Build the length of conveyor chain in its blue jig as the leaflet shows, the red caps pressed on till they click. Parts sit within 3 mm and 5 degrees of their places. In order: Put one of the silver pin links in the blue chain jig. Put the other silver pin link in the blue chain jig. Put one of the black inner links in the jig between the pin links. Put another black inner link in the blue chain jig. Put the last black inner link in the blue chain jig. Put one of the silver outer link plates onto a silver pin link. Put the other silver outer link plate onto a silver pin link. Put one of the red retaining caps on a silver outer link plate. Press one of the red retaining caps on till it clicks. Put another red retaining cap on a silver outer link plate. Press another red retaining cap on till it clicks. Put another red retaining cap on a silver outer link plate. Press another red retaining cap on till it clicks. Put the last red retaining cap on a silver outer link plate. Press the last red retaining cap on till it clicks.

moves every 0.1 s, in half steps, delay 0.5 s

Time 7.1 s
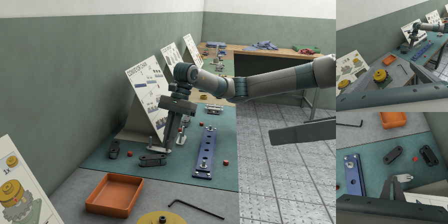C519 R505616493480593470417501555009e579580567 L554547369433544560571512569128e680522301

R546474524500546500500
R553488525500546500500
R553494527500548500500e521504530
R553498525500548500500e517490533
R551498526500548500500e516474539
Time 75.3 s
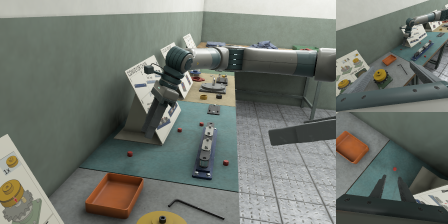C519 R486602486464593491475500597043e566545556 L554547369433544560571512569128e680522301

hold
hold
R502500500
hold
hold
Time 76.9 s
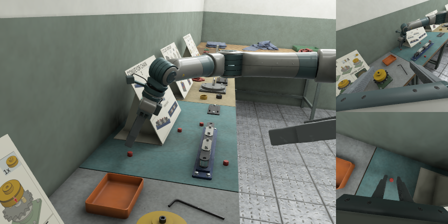C519 R473612485462592500500500600035e562549543 L554547369433544560571512569128e680522301

hold
hold
R502498502500500502476
hold
hold
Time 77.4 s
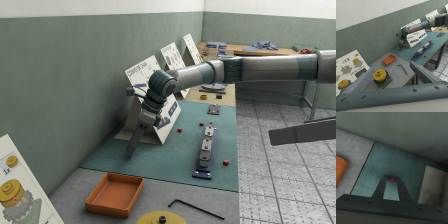C519 R473620485462592500500500600035e562554542 L554547369433544560571512569128e680522301

hold
R502492502
R502482502
R504462502
R510440499500496500500
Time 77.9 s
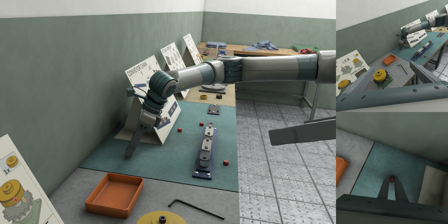C519 R473620485461592500500500600017e562554543 L554547369433544560571512569128e680522301

R526420498500492500500
R550410497500488498500
R580422497500484498500
R602442495500482498500
R620468493498482498500
R628484492500482498500
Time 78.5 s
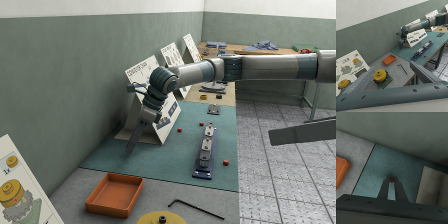C519 R474616485461592500499500600017e562552544 L554547369433544560571512569128e680522301

R632494492500482498500
R632498492500480498500
R632500490500482498500e525500552
R630502490500482498500e522500544
R624502491500484496500e517500533
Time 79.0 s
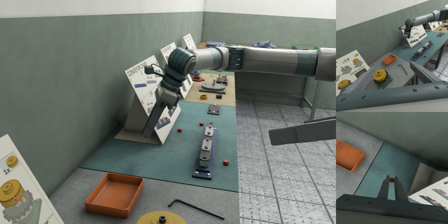C519 R492601484461592495487500599017e567544559 L554547370433544560571512569128e679522301

R612502494500486496500e514500527
R596500493500488498500
R578502497500492498500
R556506497500494498500
R532512499
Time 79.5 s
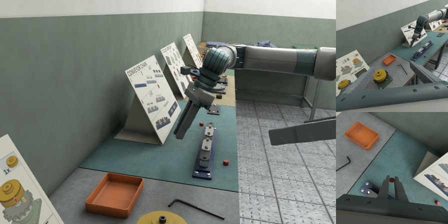C519 R516600481461592491475500597017e571544568 L554547369433544560571512569128e679522301

R514514501
hold
hold
hold
R502498500
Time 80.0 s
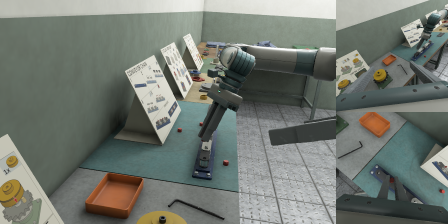C519 R536601480463592487467500594017e574545572 L554547369433544560571512569128e679523301

hold
hold
hold
hold
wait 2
R502502502
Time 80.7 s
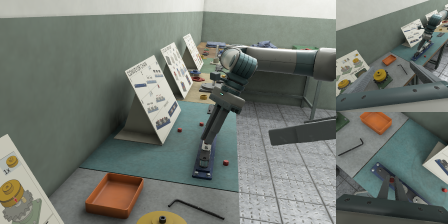C519 R537603480464592487467500594017e574546572 L554547369433544560571512569128e679523301

R502506502
R502510502
R502514502
R502514502
R502514502
R502510502
R502508502
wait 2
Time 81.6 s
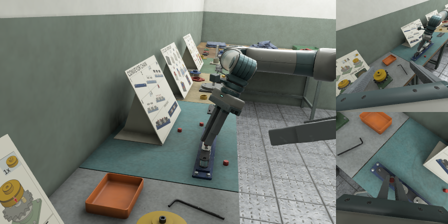C519 R537605480464592487467500594017e574547572 L554547369433544560571512569128e679523301

hold
R502500502500500500517
hold
hold
hold
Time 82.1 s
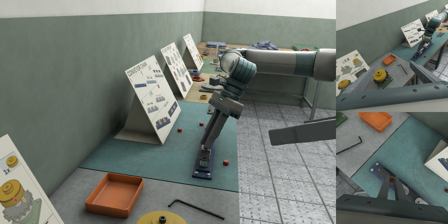C519 R537607480464592487467500594017e574549572 L554547369433544560571512569128e679523301

R502494502
R502490502
R500482502
R499474506
R495474512
R488480523
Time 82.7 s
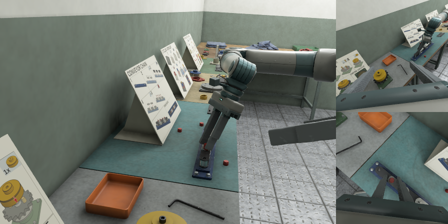C519 R537607480464592487467500594034e574549572 L554547369433544560571512569128e679523301

R486492525
R488502523
R493508517
R497510510
hold
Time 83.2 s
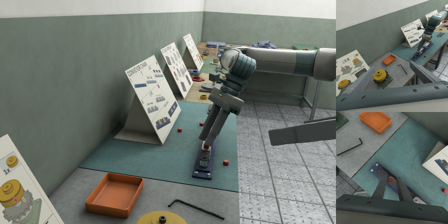C519 R536603481464592487467500594034e574547573 L554547369433544560571512569128e679523301

hold
hold
hold
R502512502
R502520502
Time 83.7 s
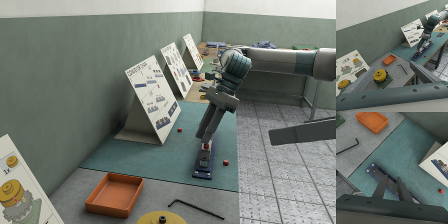C519 R534604485464592487467500594034e576547576 L554547369433544560571512569128e679523301

R502528502
R502536502
Re497512494
hold
R502528502
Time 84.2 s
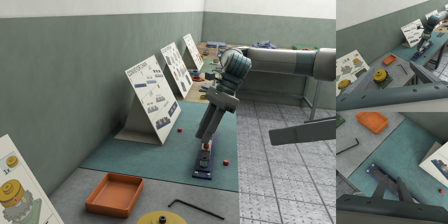C519 R534604485464592487467501594034e576548576 L554547369433544560571512569128e679522301

R502518502
R502510502
R502504502
hold
R502504502
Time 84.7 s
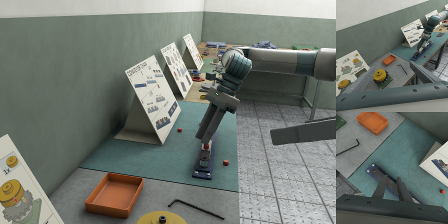C519 R534605484463592485467502594034e577548577 L555547369433544560571512569128e679523301

hold
hold
R502504502
hold
R502498502
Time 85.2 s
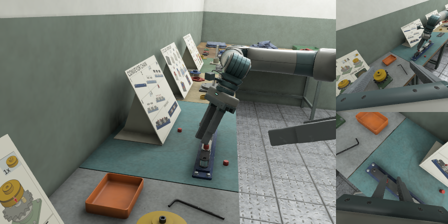C519 R534604485464592487467501594034e576547576 L554547369433544560571512569128e679523301

R502490502
R512482499502504500500
R533478491502514498500
R557482483502524496500
R572488477502532496500
R578496475501534494500
R576500477501532494500
R565510482501528494500e476500454
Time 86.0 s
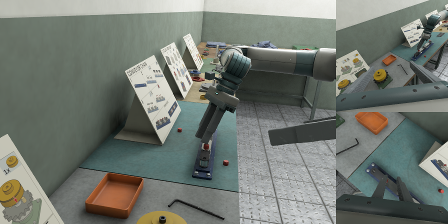C519 R534603484464593488468500595034e575545575 L554547370433544560571512569128e679523301

R549522487501524494500
R532528493500518496500
R518526496
R508518499500504498500
hold
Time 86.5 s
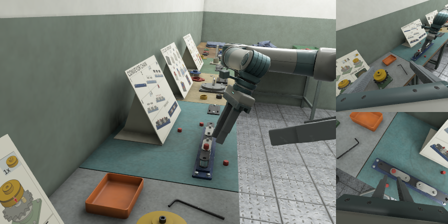C519 R547601480465594496488500599034e571545568 L554547369433544560571512569128e679523301

hold
hold
hold
R502508502
R504518502
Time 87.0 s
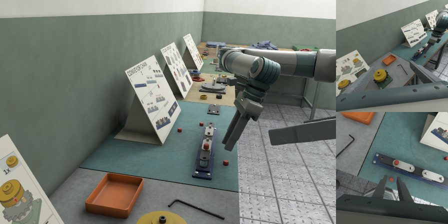C519 R554606478468595500500500600034e569547563 L554547369433544560571512569128e679523301

R504538502
R504552502
R502558502
R502554502
R502540502
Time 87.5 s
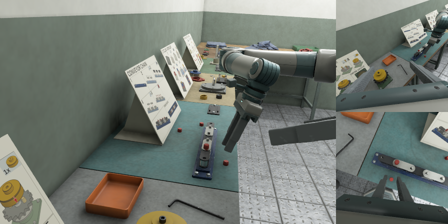C519 R554607478468595500500500600034e568548562 L554547369433544560571512569128e679523301

R502526502
R502512502
hold
hold
hold
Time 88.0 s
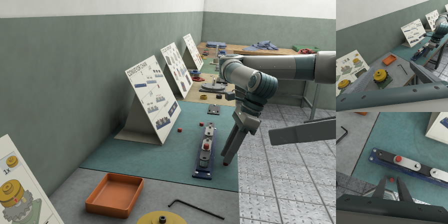C519 R554618478468595500500500600034e569555562 L554547369433544560571512569128e679523301

R502500500500502500476
hold
hold
R502498502
R502496502
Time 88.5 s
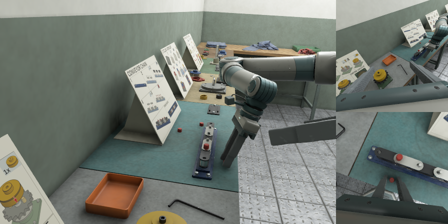C519 R554621478468595500500500600034e570558563 L554547369433544560571512569128e679523301

R502486502
R500472502500498500500e498476502
R498444504500496500500e497454506
R493422511500492500500
R479408530500490500500
R463410552500486500500
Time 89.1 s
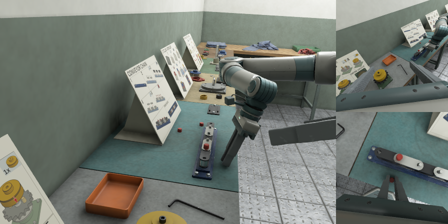C519 R554621478468595500501500600017e570558562 L554547369433544560571512569128e679523301

R450436569500486500500
R443466578500486500500
R448488571500490502500
R455498558500492502500
R473508537
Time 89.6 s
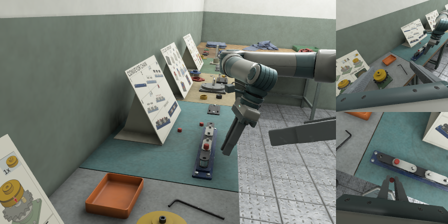C519 R552607480468595499496500600017e571546567 L554547369433544560571512569128e679523301

R488512517
R498512504
R502506502
hold
hold
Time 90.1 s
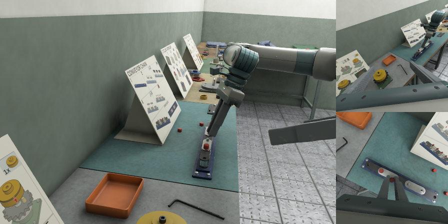C519 R542601493469595496488500599017e578544579 L554547370433544560571512569128e679523301

hold
hold
hold
hold
R502502502
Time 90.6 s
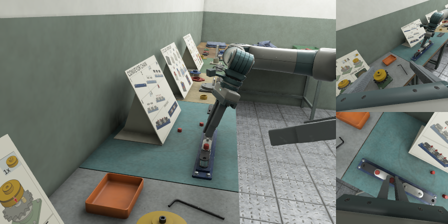C519 R540603496468595496487500599017e579546581 L554547369433544560571512569128e679523301

R502506502
R502510502
R502512502e500504500
R502514502498500500500e502506500
R502514502e502506500
R502510502
R502508502
hold
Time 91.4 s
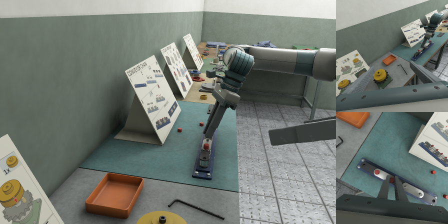C519 R540605496468595496487500599017e579546581 L554547369433544560571512569128e679523301

hold
hold
R502500500500500500517
hold
hold
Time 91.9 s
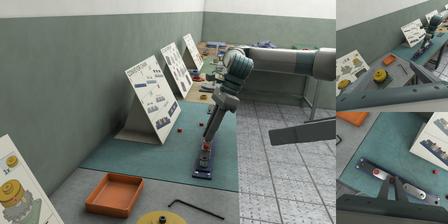C519 R540607496468595495487500599017e580547581 L554547369433544560571512569128e679523301

R502498502
R502494502
R502490502
R502482500
R502474496
R501472488
R498480476
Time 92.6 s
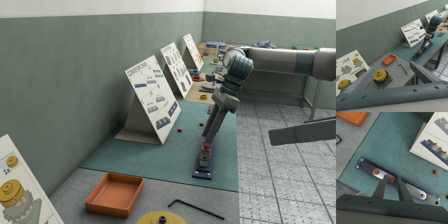C519 R540608495468595496487500599034e580548581 L554547369433544560571512569128e679523301

R497492472
R498504476
R499508486
R501508494
R502506498
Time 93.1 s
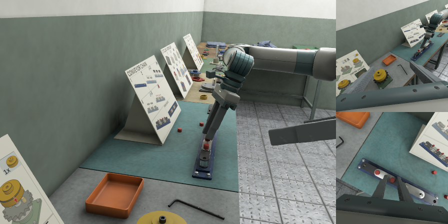C519 R540604494468595495487500599034e578545580 L554547369433544560571512569128e679523301

hold
hold
hold
R502512502
R502520502
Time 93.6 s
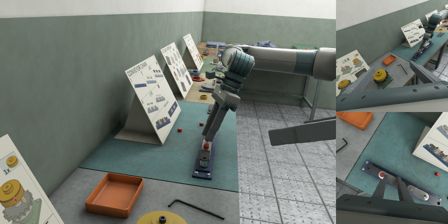C519 R539604490468595496487500599034e576546576 L554547369433544560571512569128e679522301

R502528502
R502536502
R502536500
R502534500
R502526502
